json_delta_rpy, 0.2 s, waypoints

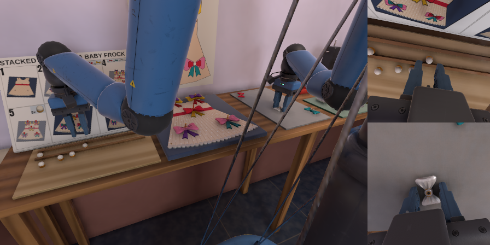R 376 -361 12, 0 0 -100, -100 -8 0, 37. L 423 431 61, 0 -1 -100, -4 -100 1, 24. Base. Camera -182 334 389, 80 -33 -50, -39 -92 -1

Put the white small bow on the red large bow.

{"right": {"position": {"x": 0.1, "y": 0.0, "z": 0.5}, "grip": 0.00}, "base": {"forward": 0.1, "left": -0.1, "turn_left": 0.0}}
